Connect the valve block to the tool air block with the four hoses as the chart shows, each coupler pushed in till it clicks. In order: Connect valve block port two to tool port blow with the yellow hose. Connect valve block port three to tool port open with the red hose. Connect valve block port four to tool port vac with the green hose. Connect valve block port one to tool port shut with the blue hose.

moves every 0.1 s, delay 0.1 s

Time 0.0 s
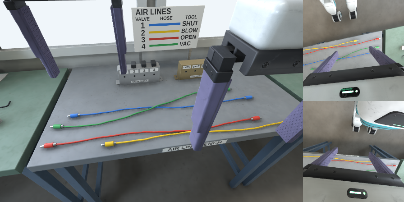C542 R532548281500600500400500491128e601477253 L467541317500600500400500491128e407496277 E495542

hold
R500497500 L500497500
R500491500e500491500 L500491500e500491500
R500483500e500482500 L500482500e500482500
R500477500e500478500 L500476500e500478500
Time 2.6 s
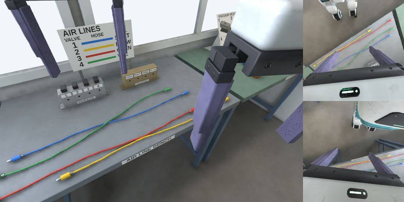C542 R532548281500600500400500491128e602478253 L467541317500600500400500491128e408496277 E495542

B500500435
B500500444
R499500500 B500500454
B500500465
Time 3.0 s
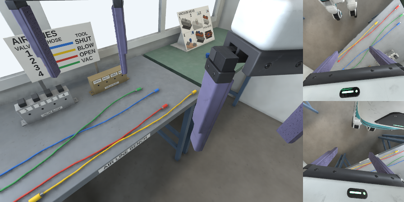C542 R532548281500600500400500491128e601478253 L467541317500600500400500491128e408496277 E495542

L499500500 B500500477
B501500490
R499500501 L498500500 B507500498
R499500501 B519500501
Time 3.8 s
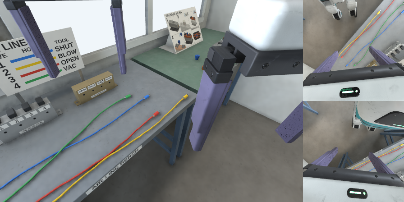C542 R532548281500600500400500491128e601477250 L466541317500600500400500491128e407496274 E495542

B556500500
B550500499
B540500500
B527500500
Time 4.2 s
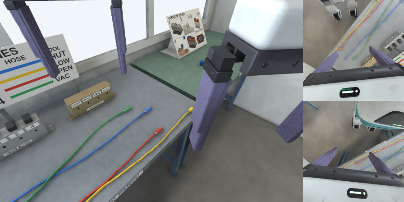C542 R532548281500600500400500491128e601477250 L467541317500600500400500491128e407496274 E495542

B512500500
B501500505
B498500516
B499500530
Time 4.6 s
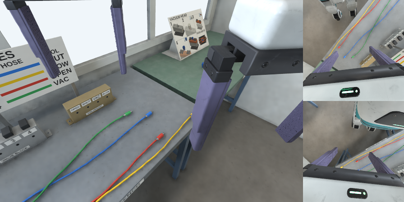C542 R532548281500600500400500491128e601477253 L467541317500600500400500491128e408496278 E495542

B500500543
L498501501 B501500553
R499500500 B501500562
B501500569
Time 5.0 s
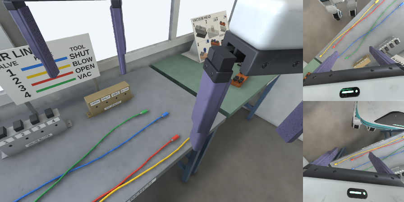C542 R532548281500600500400500491128e602477250 L466541317500600500400500491128e409496279 E495542

R499500500 B500500573
B500500574
B500500573
B500500569
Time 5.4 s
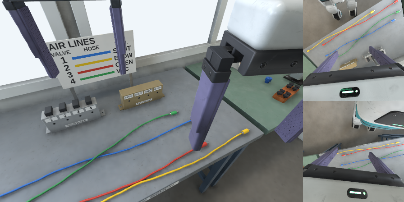C542 R531548281500600500400500491128e602477250 L466541317500600500400500491128e409496279 E495542

B500500563
B500500555
B500500544
B500500532
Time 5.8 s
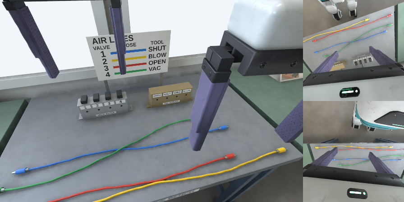C542 R531548281500600500400500491128e602477251 L466541317500600500400500491128e408496278 E495542

R501500500 B500500519
L501500500
hold
R501500500
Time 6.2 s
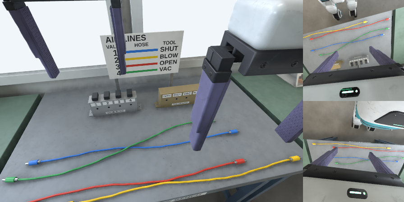C542 R532548281500600500400500491128e601477253 L466541317500600500400500491128e407496277 E495542

hold
L500500500
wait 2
E500504
E498522
E495545
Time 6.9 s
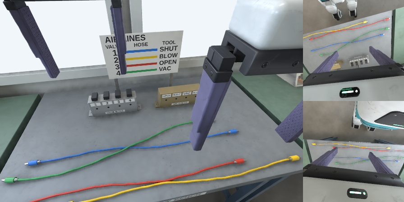C542 R532548281500600500400500491128e601477253 L467541317500600500400500491128e407496277 E495542

E494560
E495553
hold
hold
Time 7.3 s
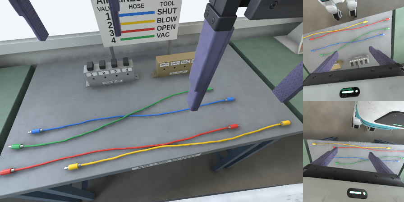C555 R531544285500600500401500489128e601473258 L465537319500600500401500489128e406492278 E493556

hold
hold
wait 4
L500502500501498501500
L501506499501495502500
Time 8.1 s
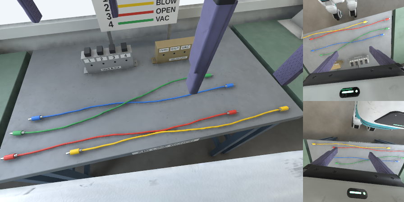C557 R530543285500600500401500489128e601472259 L464536320500600500401500489128e406491278 E493557

L501510498502491503500e500495496
L501515497503488503500e500492494
L500519495504485504500e500491493
L498523493504481505500e500490492
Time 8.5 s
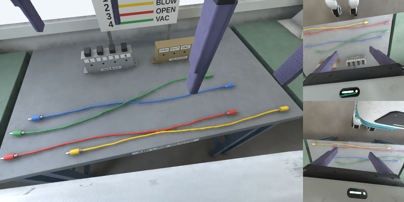C557 R530543285500600500401500489128e601472259 L465541319496600503403497476128e406489277 E493557

L496527490505479505500e500489491
L493531488505477504500e500489489
L490533485505475503500e500488488
L486535481505473503500e500487487
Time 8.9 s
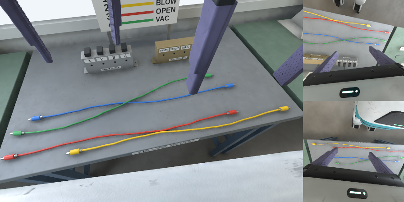C557 R530543285500600500401500489128e601472259 L463553315487599508416493447128e406485273 E493557

L483536477505472503500e500487487
L480536474505471502500e499488486
L478535470504470501500e499489486
L477533467503471501500e499490486
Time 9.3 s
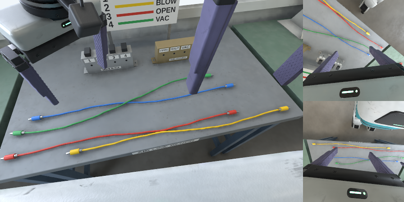C557 R530543285500600500401500489128e601472259 L456569305479597508445495416128e407479267 E493557

L477529466502472501500e500490486
L479525466502473500500e500491487
L481522466501475500500e499492488
L484518468501477500500e500494490
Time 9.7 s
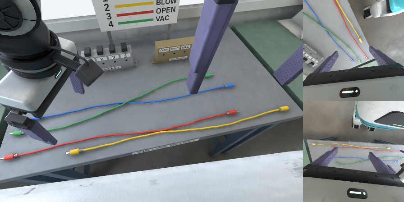C557 R530543285500600500401500489128e601472259 L446582291476597503486499401128e406474261 E493557

L487514473500481500500e500495491
L490510478500485500500e500496493
L493507483500489500500e500497496
L496504490500494500500e500498498
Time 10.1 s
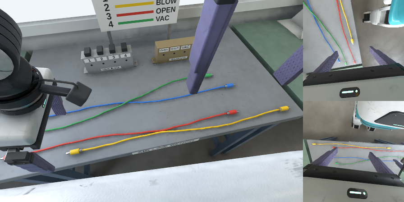C557 R530543285500600500401500489128e601472259 L440588279476597496515500401128e406472257 E493557

Le500500499
hold
hold
hold
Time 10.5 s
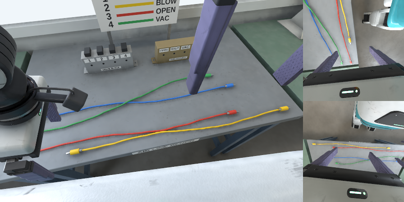C557 R530543285500600500401500489128e601472259 L438589276476597495521500402128e406472256 E493557

hold
R502500503501501500500
R507499508502504500500
R512498513503507500500
R517497518504510500500e509503490
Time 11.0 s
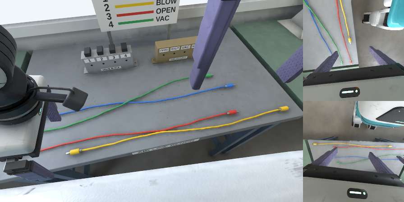C557 R533543288500600502400500493128e602473258 L439589276476597495520500402128e406472256 E493557

R523497523505513500500e511504486
R529496526506515500500e514506485
R536496528507518500500e516508484 L500500500
R542497529508520500500e518510482
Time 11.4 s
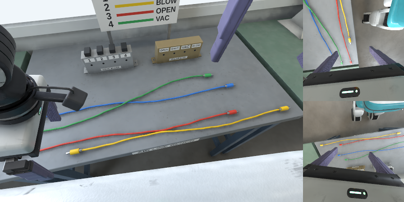C557 R544541298501600509401499514128e607475253 L439589276476597495520500402128e406472256 E493557

R548498528508521500500e519512481
R553500526507523500500e520515481
R558503523506524501500e520518482
R560508519505524501500e520521482
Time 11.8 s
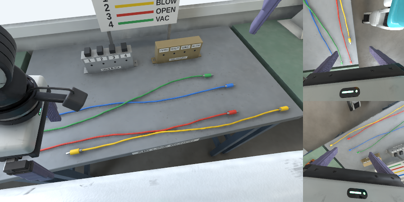C557 R565541309504598519411495545128e615481246 L438589276476597495520500402128e406472256 E493557

R561513515504524500500e519523484
R561518511503524500500e518525486
R559523508502524500500e517526488
R554528505501522500500
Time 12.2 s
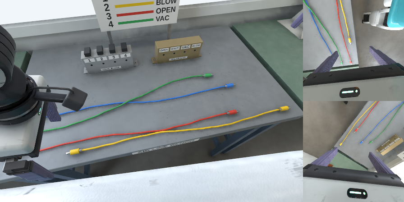C557 R592548315509597521433490573128e624492238 L438589276476597495520500402128e406472256 E493557

R549532502500520499500
R544534500499519499500e513528496
R538536498498517498500e512530500
R531537498497514498500e510528502
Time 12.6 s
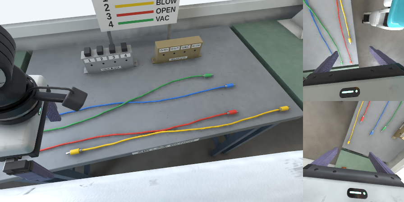C557 R612562316514598517457490590128e631505235 L438589276476597495520500402128e406472256 E493557

R526536498497512498500e507524504
R521534498497511497500e506523505
R516531498497509497500e505522506
R511527499498507497500e503519508
